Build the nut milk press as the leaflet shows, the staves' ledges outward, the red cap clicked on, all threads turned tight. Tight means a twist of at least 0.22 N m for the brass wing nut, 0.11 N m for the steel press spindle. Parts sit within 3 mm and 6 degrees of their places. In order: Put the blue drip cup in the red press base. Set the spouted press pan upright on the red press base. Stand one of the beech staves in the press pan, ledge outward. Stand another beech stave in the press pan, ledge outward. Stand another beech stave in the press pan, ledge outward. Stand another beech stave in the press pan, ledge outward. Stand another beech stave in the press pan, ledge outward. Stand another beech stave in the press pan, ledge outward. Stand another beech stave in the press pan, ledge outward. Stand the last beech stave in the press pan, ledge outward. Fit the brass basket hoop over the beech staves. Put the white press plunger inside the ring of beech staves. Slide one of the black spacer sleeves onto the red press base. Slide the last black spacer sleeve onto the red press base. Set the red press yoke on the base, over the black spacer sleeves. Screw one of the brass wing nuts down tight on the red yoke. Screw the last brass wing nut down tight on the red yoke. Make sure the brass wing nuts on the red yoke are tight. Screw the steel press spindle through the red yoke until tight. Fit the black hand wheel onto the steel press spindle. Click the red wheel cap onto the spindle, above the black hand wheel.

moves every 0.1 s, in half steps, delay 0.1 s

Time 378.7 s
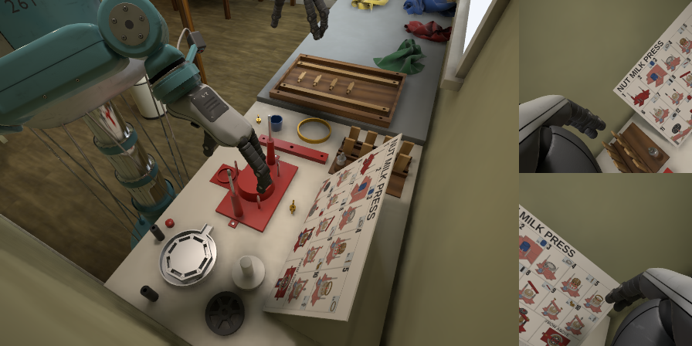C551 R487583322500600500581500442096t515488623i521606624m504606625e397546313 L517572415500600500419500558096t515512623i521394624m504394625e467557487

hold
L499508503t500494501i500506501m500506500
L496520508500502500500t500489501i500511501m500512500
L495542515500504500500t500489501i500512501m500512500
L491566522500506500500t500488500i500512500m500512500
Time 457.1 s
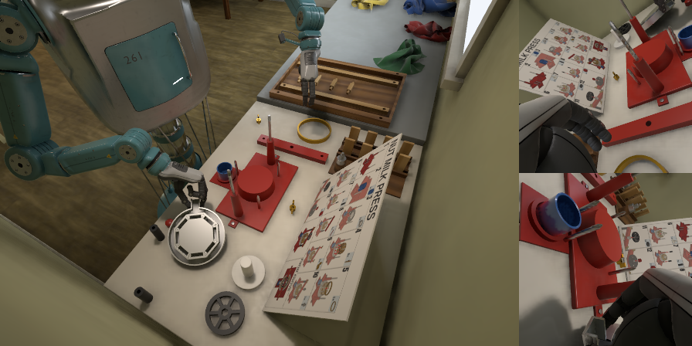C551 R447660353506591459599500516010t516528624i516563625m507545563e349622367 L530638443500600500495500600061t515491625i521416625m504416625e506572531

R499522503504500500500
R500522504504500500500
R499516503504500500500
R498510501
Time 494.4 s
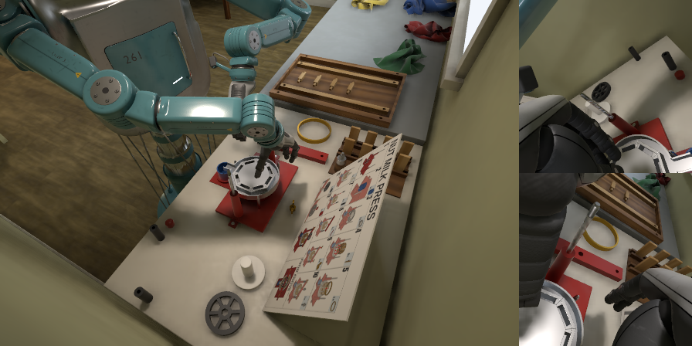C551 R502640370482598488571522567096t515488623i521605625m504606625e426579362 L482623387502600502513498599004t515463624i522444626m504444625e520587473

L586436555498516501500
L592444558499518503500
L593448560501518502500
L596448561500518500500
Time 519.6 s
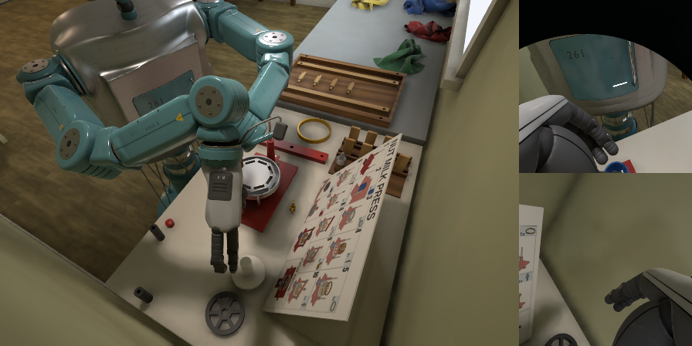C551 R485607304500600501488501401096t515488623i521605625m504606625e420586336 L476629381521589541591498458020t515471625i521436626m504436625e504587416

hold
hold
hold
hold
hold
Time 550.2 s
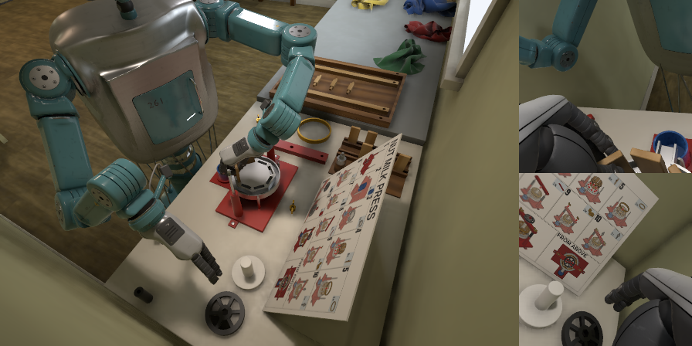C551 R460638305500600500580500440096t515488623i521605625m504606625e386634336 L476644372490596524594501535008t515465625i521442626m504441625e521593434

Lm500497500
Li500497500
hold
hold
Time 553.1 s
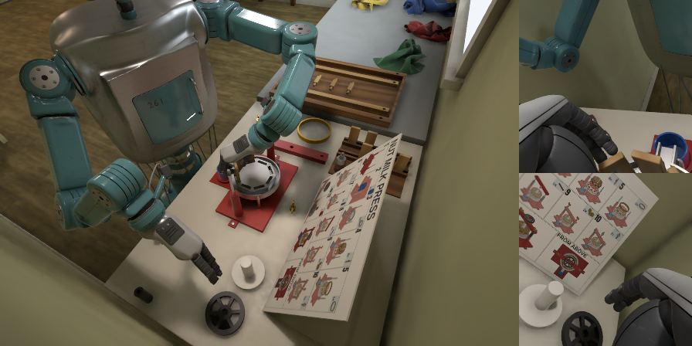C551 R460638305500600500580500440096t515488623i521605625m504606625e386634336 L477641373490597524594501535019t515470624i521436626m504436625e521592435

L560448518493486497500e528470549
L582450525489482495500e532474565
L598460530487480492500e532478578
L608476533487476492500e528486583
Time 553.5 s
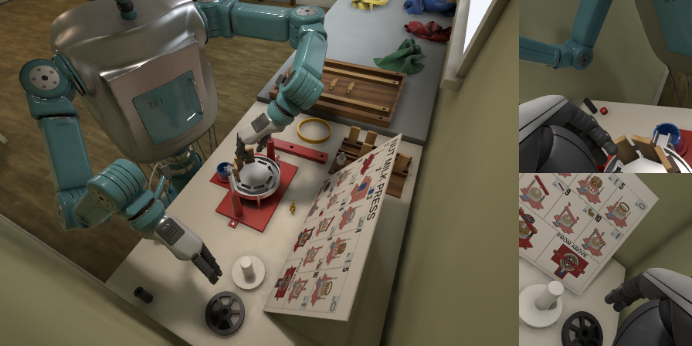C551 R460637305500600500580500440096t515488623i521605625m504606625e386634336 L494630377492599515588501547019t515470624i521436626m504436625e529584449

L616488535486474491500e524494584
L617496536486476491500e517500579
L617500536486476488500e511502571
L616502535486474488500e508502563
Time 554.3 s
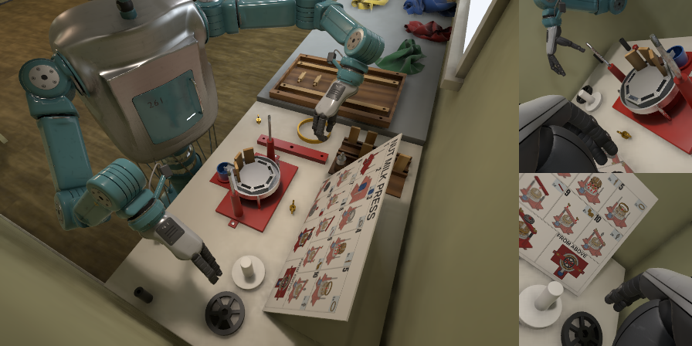C551 R460637305500600500580500440096t515488623i521605625m504606625e386634336 L541631391504600495567501574019t515470624i521436626m504436625e533585474

L605550530492476486500e497520527
L600552529491478484500e498522518
L589550527492480486500e500522510
L575542522495482489500e500518503
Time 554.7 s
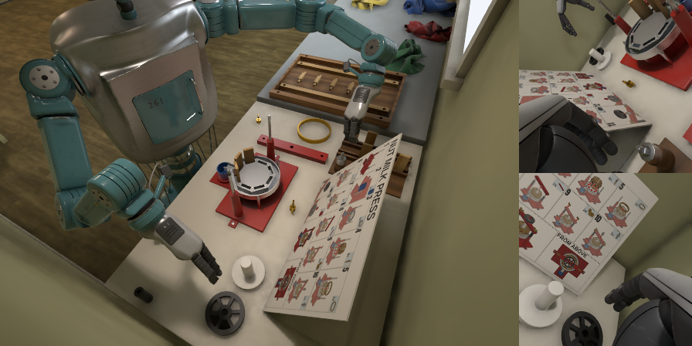C551 R460638305500600500580500440096t515488623i521605625m504606625e386634336 L563642397515598490553500585019t515470624i521436626m504436625e533589479

L553530516497488492500e499512498
L533518508496492495500
L515508504
hold
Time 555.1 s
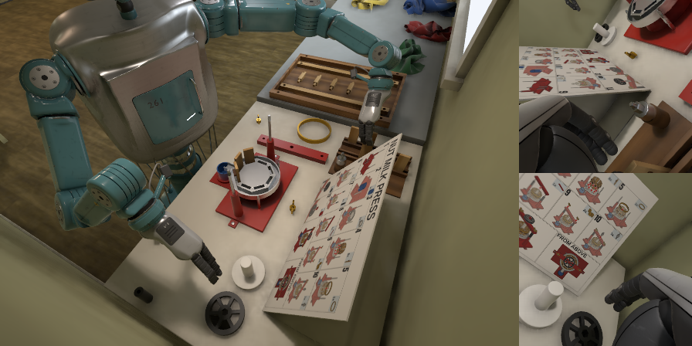C551 R460637305500600500580500440096t515488623i521605625m504606625e386634336 L573647400521597489546500589019t515470624i521436626m504436625e533592479

hold
hold
hold
hold
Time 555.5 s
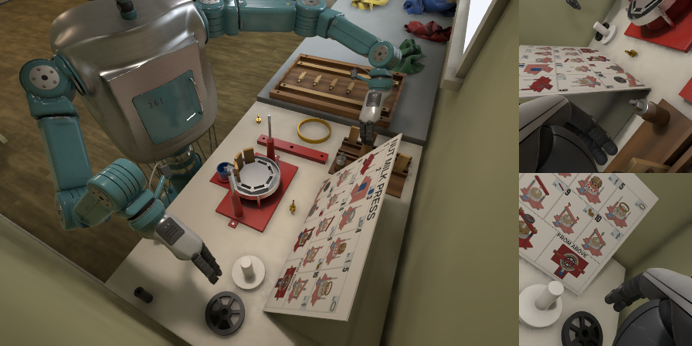C551 R460638305500600500580500440096t515488623i521605625m504606625e386634336 L574647400521597489546500589019t515470624i521436626m504436625e533592480

L500506497
L500512497
L500522497
L500528500
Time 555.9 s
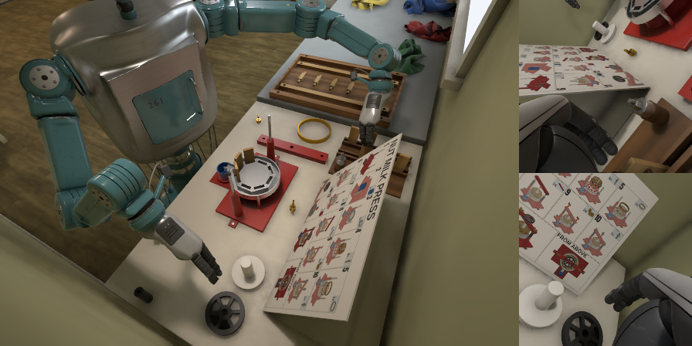C551 R460638305500600500580500440096t515488623i521605625m504606625e386634336 L574649400521597489546500589019t515470624i521436626m504436625e533593479

L500532500
L500528500
L500520500
L500510500
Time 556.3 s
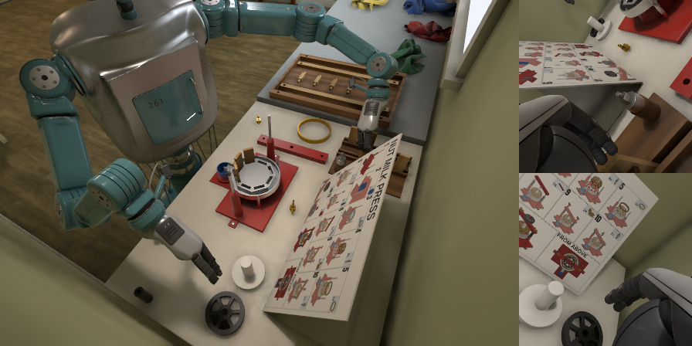C551 R460638305500600500580500440096t515488623i521605625m504606625e386634336 L574655400521597489546500589019t515470624i521436626m504436625e532596478

L500506500
hold
hold
Lt500498500i500505499m500503500
Lt500496500i500507499m500505500
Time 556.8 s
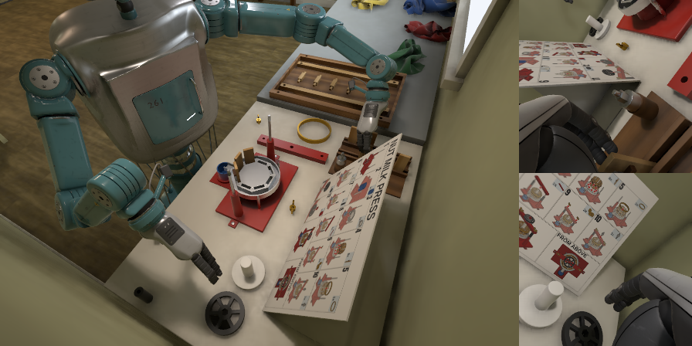C551 R460638305500600500580500440096t515488623i521605625m504606625e386634336 L574656400521597489546500589019t515470624i521436626m504436625e532596478

hold
Lt500497500i500505500m500505500
Lt500497500i500504500m500505500
Li500504500m500505500
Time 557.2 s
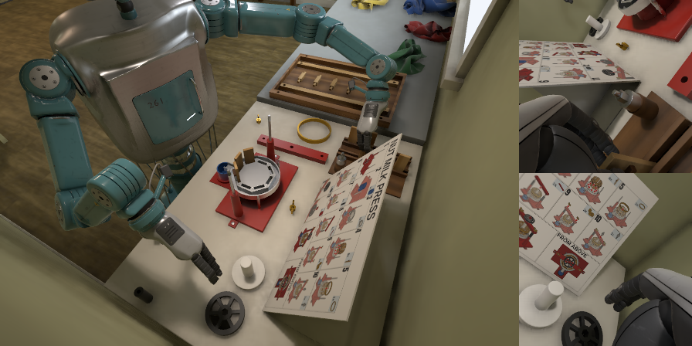C551 R460638305500600500580500440096t515488623i521605625m504606625e386634336 L574656400521597489546500589010t515467624i521443625m504441625e532596478

Lt500497500i500505500m500505500
Lt501500500i500501500m500501500
L500500500t501494499i500503499m501501499
Lt501489496i500505497m501502498
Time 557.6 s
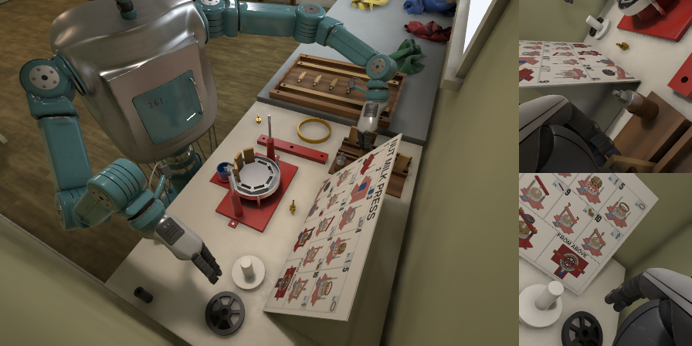C551 R460638305500600500580500440096t515488623i521605625m504606625e386634336 L574656400521597489546500589006t515466624i521446626m504446626e532596478

Lt501486496i500507497m500503498
Lt501488496
Lt501488496i499509497m500505498
hold
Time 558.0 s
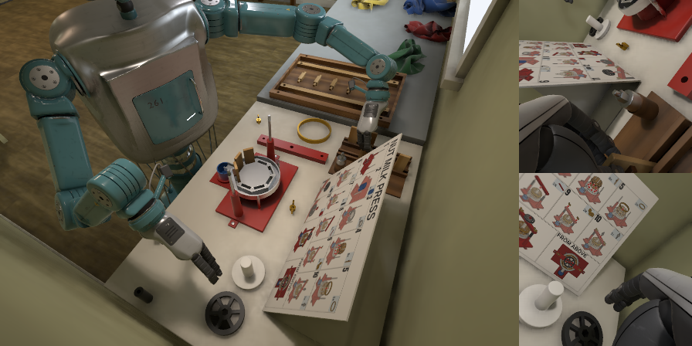C551 R460638305500600500580500440096t515488623i521605625m504606625e386634336 L574656400521597489546500589004t515464624i521446625m504445625e532596478

hold
L499490498
L494480499
L483462497502500499500
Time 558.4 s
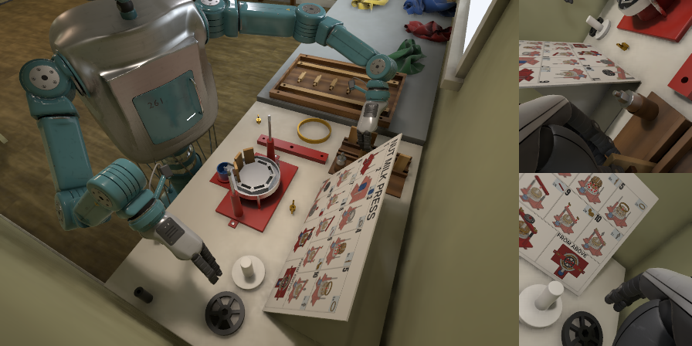C551 R460638305500600500580500440096t515488623i521605625m504606625e386634336 L574655399521597489546500589003t515464624i521446625m504445625e532596478

L465446493504500499500
L446430490504500499500e501458526
L429422484506502501500
L417418484507500500500
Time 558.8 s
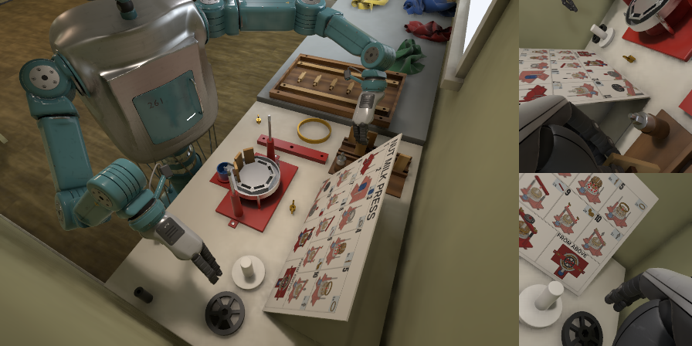C551 R460638305500600500580500440096t515488623i521605625m504606625e386634336 L567645398522597491546498589003t515464624i521446625m504446625e533590482

L410422481507500500500
L403434478507500500500
L398450478508500501500
L389470476508500501500e500472483
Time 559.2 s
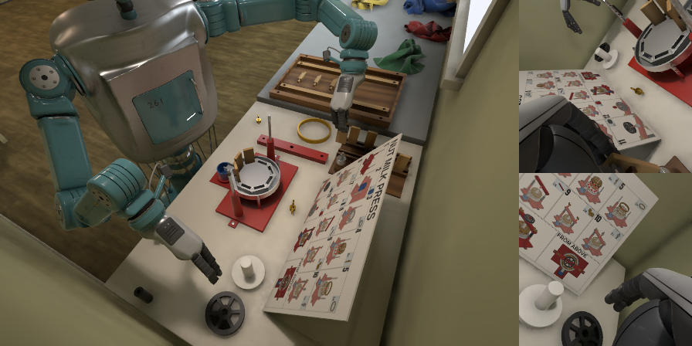C551 R460638305500600500580500440096t515488623i521605625m504606625e386634336 L548628394523597496546493588003t515464624i521446625m504446625e532583485

L385488474508500501500e501474470
L384506475510500500500e502482464
L384522475510500500500e502490454
L386534476510500500500e500492441
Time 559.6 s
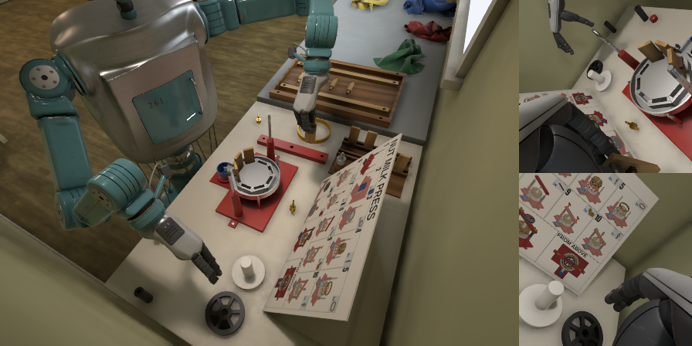C551 R460638305500600500580500440096t515488623i521605625m504606625e386634336 L524625390523597503546487588003t515464624i521446625m504446625e533578479

L389542476508500501500e498496435
L403544478507500500500
L419538484506500501500
L443526489
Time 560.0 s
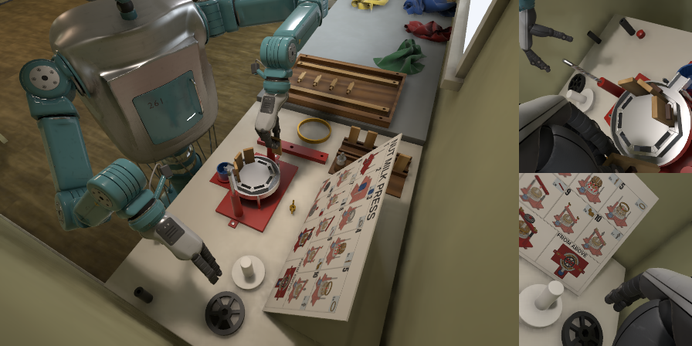C551 R460638305500600500580500440096t515488623i521605625m504606625e386634336 L501633385524597509546481587003t515464624i521446625m504446625e532576466

L464516494503500500500
L483508497
L496504498
hold
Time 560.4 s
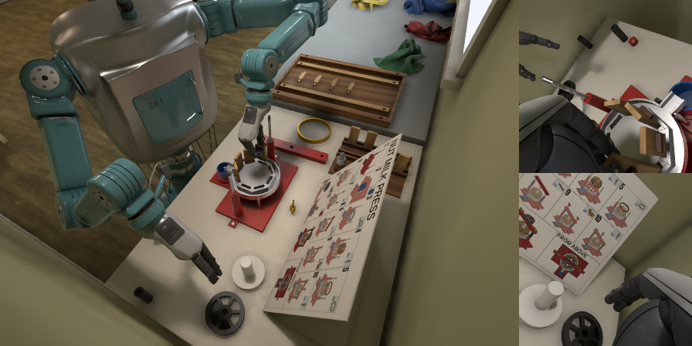C551 R460638305500600500580500440096t515488623i521605625m504606625e386634336 L492637383524596511546479586003t515464624i521446625m504446625e531577459

L500500500
hold
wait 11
L500502500500500503500
L500504500498500504500
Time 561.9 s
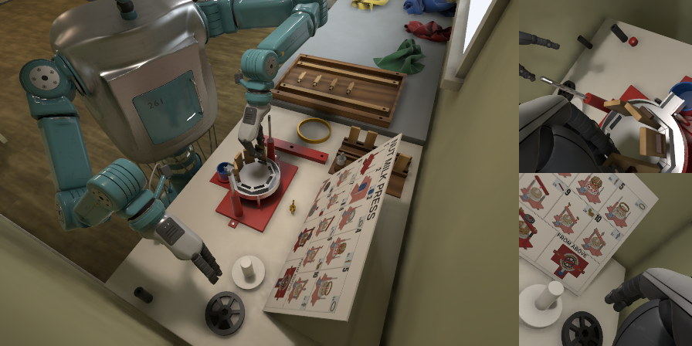C551 R460638305500600500580500440096t515488623i521605625m504606625e386634336 L492637383523597511546479586003t515464624i521446625m504446625e531577459

L502506499498500504500
L502508499
L500506497500500503500
L502504499497500502500t500488496
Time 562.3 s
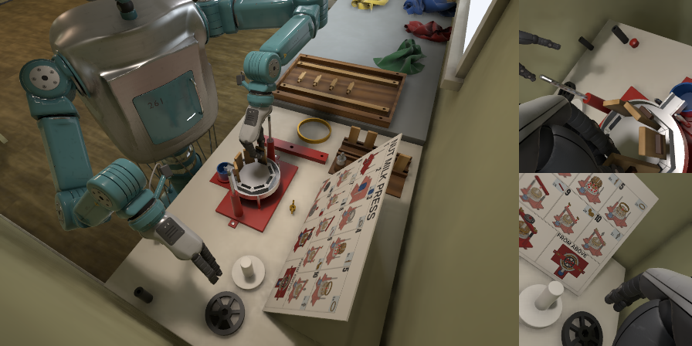C551 R460638305500600500580500440096t515488623i521605625m504606625e386634336 L492639383521597510547481586003t515464624i521446625m504446625e531579460

L504504505492500503500
L504504509488500504500
L504504512485500503500
L502506513485500503500
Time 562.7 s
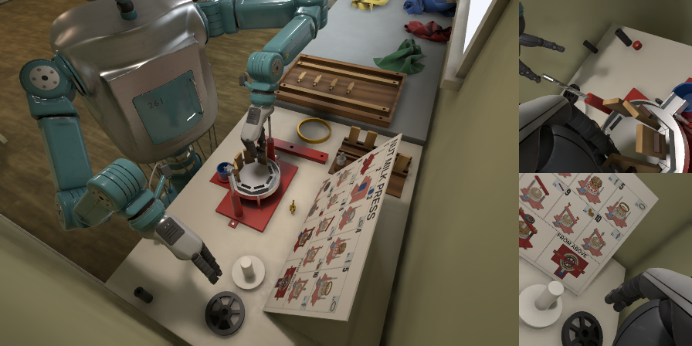C551 R460638305500600500580500440096t515488623i521605625m504606625e386634336 L493640384519598504547488587003t515464624i521446625m504445625e532581463

L499508513486500501500
L501506512487500499500
L500506510487500499500
L499510508490500500500
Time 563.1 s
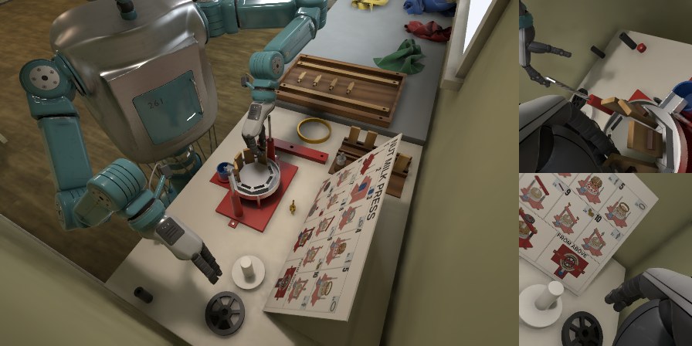C551 R460638305500600500580500440096t515488623i521605625m504606625e386634336 L493641386518598494547497588003t515464624i521446625m504445625e533584471

L497510507494498499500
L499510506497498500500
L499510506497500500500
L498510504497500500500
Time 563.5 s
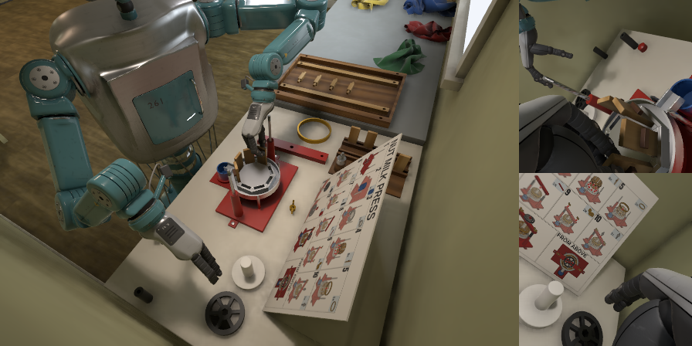C551 R460638305500600500580500440096t515488623i521605625m504606625e386634336 L492643387519598489546501589003t515464624i521446625m504445625e533586474

hold
hold
hold
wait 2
Lt501489497m500503499
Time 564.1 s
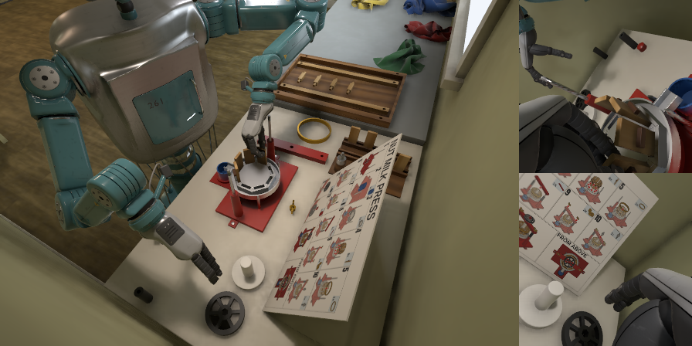C551 R460638305500600500580500440096t515488623i521605625m504606625e386634336 L492644388519598488546502589003t515464624i521446625m504445625e533587475

Lt500495499i500504499m500502500
Lt500501500i500499500m500499500
hold
Lt500501500i500498500m500498500
Lt500502500i500498500m500498500
Lt500504500i500496500m500496500
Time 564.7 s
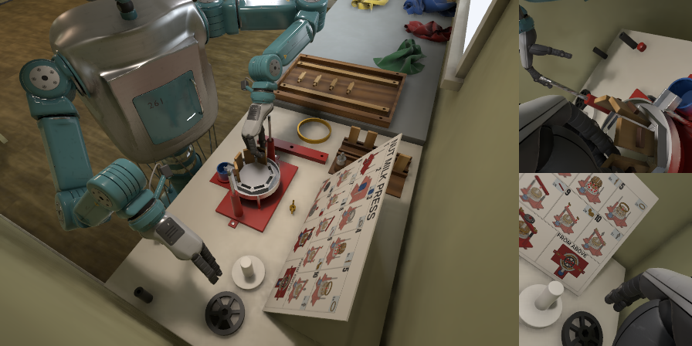C551 R460638305500600500580500440096t515488623i521605625m504606625e386634336 L492644388519598489546502589007t515466624i521444626m504444626e533587475

Lt500506500i500492500m500493500
Lt501503500
Li500496500
hold
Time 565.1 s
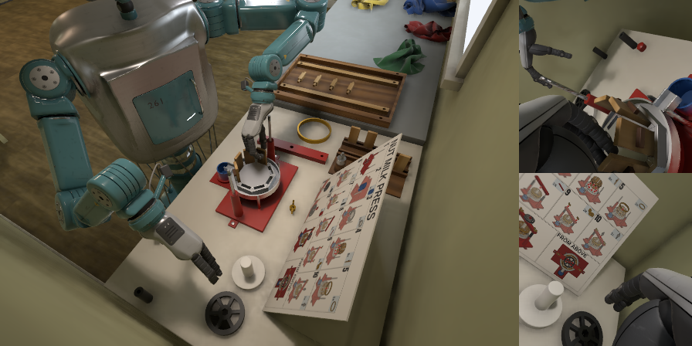C551 R460638305500600500580500440096t515488623i521605625m504606625e386634336 L492644388519598489546502589019t515471624i521437626m504437626e533587475

hold
hold
hold
hold
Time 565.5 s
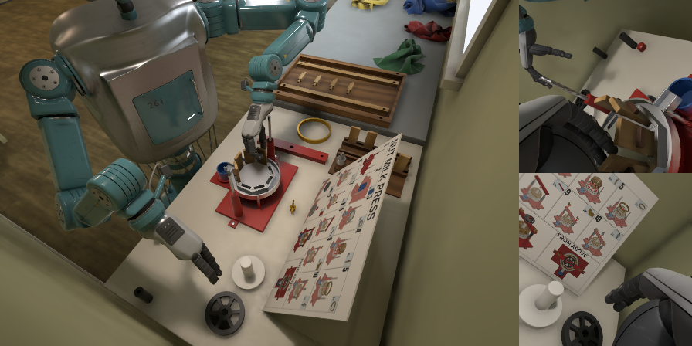C551 R460638305500600500580500440096t515488623i521605625m504606625e386634336 L492644388519598489546502589019t515471624i521436626m504436626e533587475

hold
hold
hold
hold
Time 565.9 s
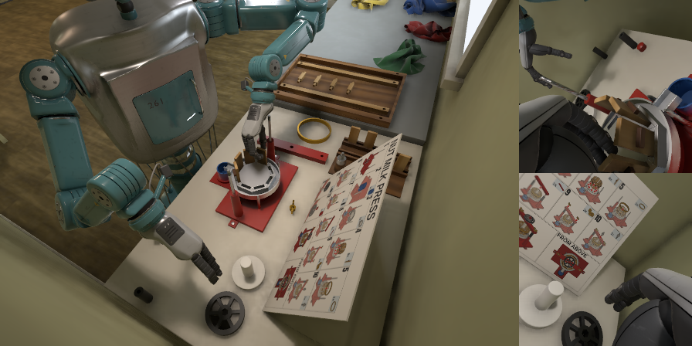C551 R460638305500600500580500440096t515488623i521605625m504606625e386634336 L492644388519598488546502589019t515471624i521436626m504436626e533587475

hold
hold
hold
hold
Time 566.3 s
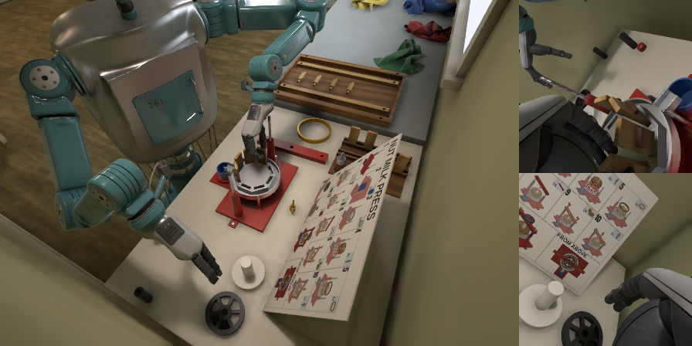C551 R460638305500600500580500440096t515488623i521605625m504606625e386634336 L492644388519598488546502589019t515471624i521436626m504436626e533587475

hold
hold
hold
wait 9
L500490500
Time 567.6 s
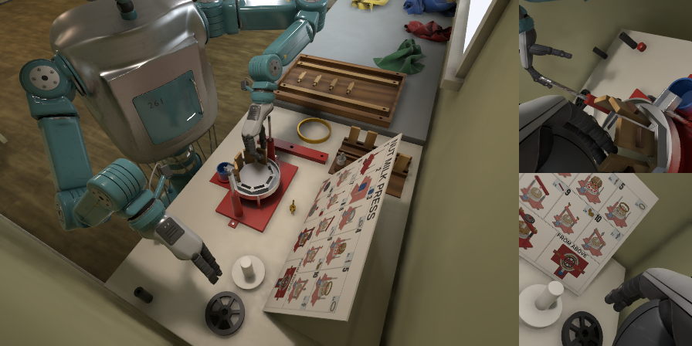C551 R460638305500600500580500440096t515488623i521605625m504606625e386634336 L492644388519598488546502589019t515471624i521436626m504436626e533587475

L500478500e501482504
L500454500e498468501
L500432500500498500500e499460506
L504412502500496500500e497454510
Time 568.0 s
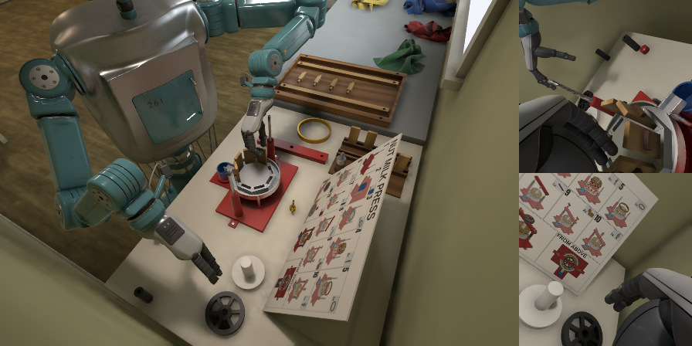C551 R460637305500600500580500440096t515488623i521605625m504606625e386634336 L492639388519598488546502589019t515471624i521436626m504436626e533584475

L510402503501490502500
L524416505501478504500
L539436509502462506500
L557462514503444508500
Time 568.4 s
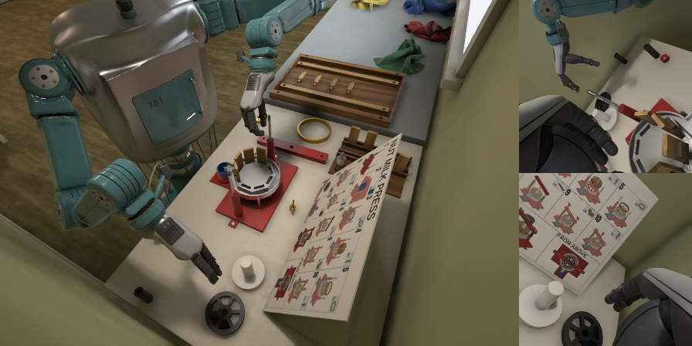C551 R460638305500600500580500440096t515488623i521605625m504606625e386634336 L495620388518598490538502592019t515471624i521436626m504436626e532575477

L569482517503430510500
L577496518501424512500e498494524
L581500520498422511500e495492521
L581500520497420510500
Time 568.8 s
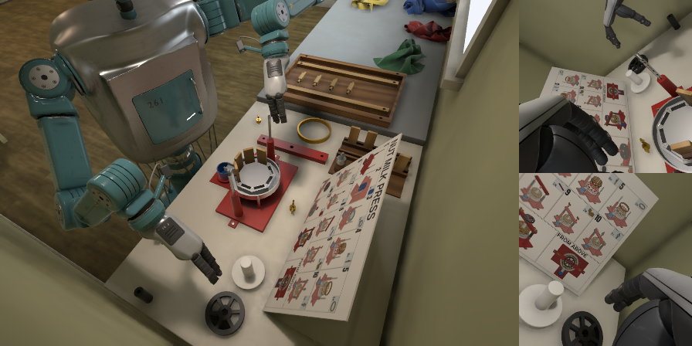C551 R460638305500600500580500440096t515488623i521605625m504606625e386634336 L508615392513599500492502600019t515471624i521436626m504436626e531572483

L580500522497418510500
L579500524495420511500
L581500523493420510500
L581500523490420507500
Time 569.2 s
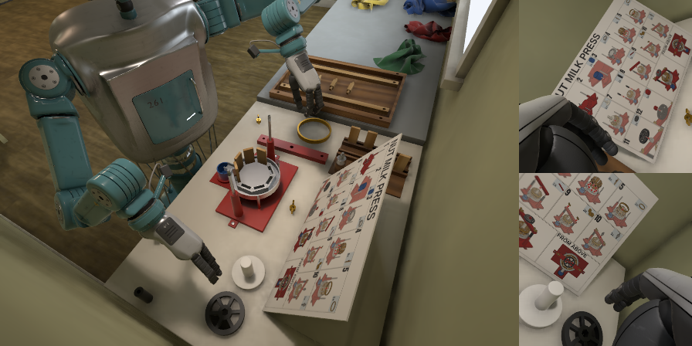C551 R460638305500600500580500440096t515488623i521605625m504606625e386634336 L525615397504600502437501578019t515471624i521436626m504436626e531572485

L578502523491420504500e501496492
L578506523491420504500e501494487
L578512523490420503500
L578528526488420501500
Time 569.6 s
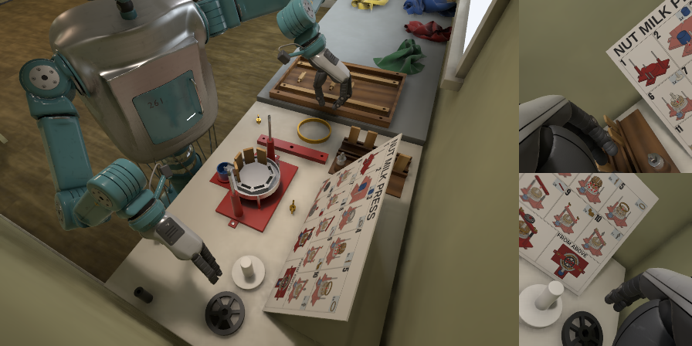C551 R460638305500600500580500440096t515488623i521605625m504606625e386634336 L542616402499600496404501529019t515471624i521436626m504436626e531572484

L576546524487420499500
L576562524489420498500
L575574522489420495500e505524462
L575578522490420493500
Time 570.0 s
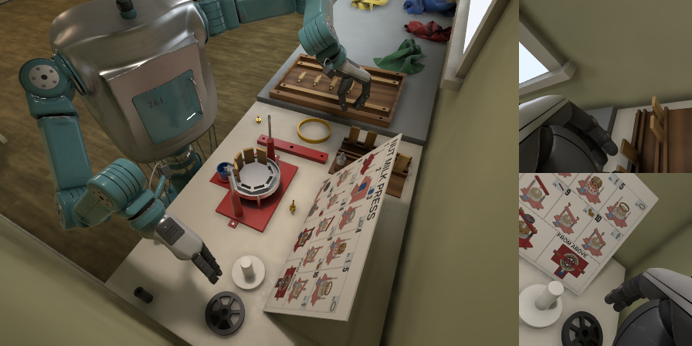C551 R460638305500600500580500440096t515488623i521605625m504606625e386634336 L559624407504599488404500471019t515471624i521436626m504436626e532577479

L574578521490422493500
L566572519493430493500
L554560517494442492500
L538542512495458494500
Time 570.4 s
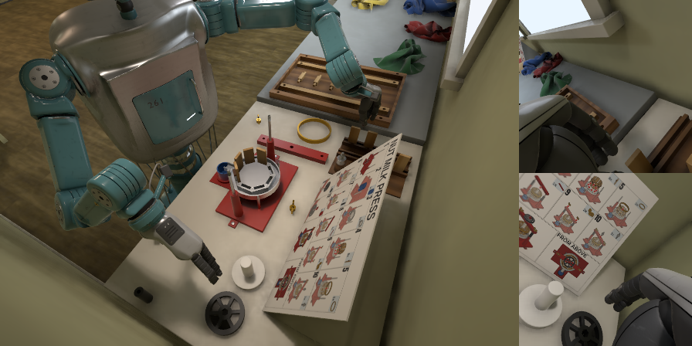C551 R460638305500600500580500440096t515488623i521605625m504606625e386634336 L575641411515598487435500424019t515471624i521436626m504436626e533584468

L524526505496474495500
L511512502499488498500
hold
hold
